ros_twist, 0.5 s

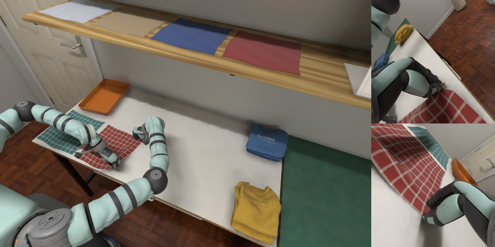R 623 -144 813, 1 7 -100, 11 99 7, 18, tips 12 23 104, 18 53 105, 4 54 105. L 425 -131 835, 0 0 -100, 1 100 0, 0, tips 12 -35 104, 18 -42 105, 3 -40 105. Base. Camera 119 -574 1641, 64 22 -74, 37 -93 5

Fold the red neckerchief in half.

right_twist: {linear: {x: 0.002, y: 0.013, z: 0.001}, angular: {x: 0.06, y: 0.00, z: 0.00}}
right_gripper: {position: 0.004}
right_thumb: {thumb_x: 0.000, thumb_y: 0.006, thumb_z: 0.001}
right_index: {index_x: 0.000, index_y: -0.014, index_z: 0.001}
right_middle: {middle_x: 0.000, middle_y: -0.012, middle_z: 0.000}
left_twist: {linear: {x: 0.000, y: 0.000, z: 0.000}, angular: {x: 0.00, y: 0.00, z: 0.00}}
left_gripper: {position: 0.000}
left_thumb: {thumb_x: 0.000, thumb_y: 0.000, thumb_z: 0.000}
left_index: {index_x: 0.000, index_y: 0.000, index_z: 0.000}
left_middle: {middle_x: 0.000, middle_y: 0.000, middle_z: 0.000}
cmd_vel: {linear: {x: 0.000, y: 0.000}, angular: {z: 0.000}}
